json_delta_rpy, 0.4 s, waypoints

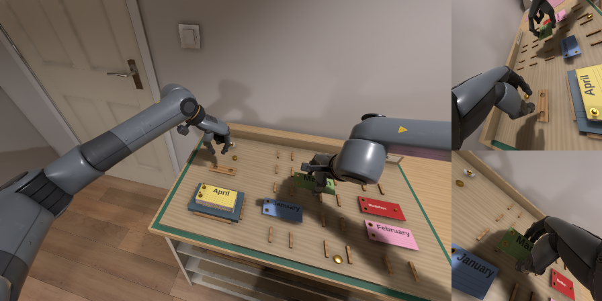R 495 -255 96, 0 0 -100, 97 -23 0, 53, tips 17 12 123, 27 82 125, 6 82 125, -14 42 56. L 602 43 122, 0 0 -100, -28 96 0, 7, tips 17 -29 123, 25 -63 125, 6 -44 75, -13 -40 67. Base. Camera 133 3 558, 73 2 -68, 3 -100 0

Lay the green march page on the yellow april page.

{"right": {"position": {"x": -23.8, "y": 153.9, "z": 3.0}, "rotation": {"roll": 0.1, "pitch": 0.2, "yaw": 0.0}, "grip": 0.40, "thumb": {"thumb_x": 0.5, "thumb_y": 10.6, "thumb_z": -0.9}, "index": {"index_x": -0.9, "index_y": -5.6, "index_z": -0.3}, "middle": {"middle_x": 0.0, "middle_y": -5.7, "middle_z": -0.7}, "ring": {"ring_x": 0.1, "ring_y": 0.0, "ring_z": -0.1}}, "left": {"position": {"x": 0.1, "y": 0.0, "z": -0.1}, "thumb": {"thumb_x": 0.0, "thumb_y": 0.6, "thumb_z": 0.0}, "index": {"index_x": 0.3, "index_y": 0.0, "index_z": 0.0}, "middle": {"middle_x": 0.0, "middle_y": -0.5, "middle_z": -0.6}, "ring": {"ring_x": -0.2, "ring_y": -0.3, "ring_z": -0.5}}}
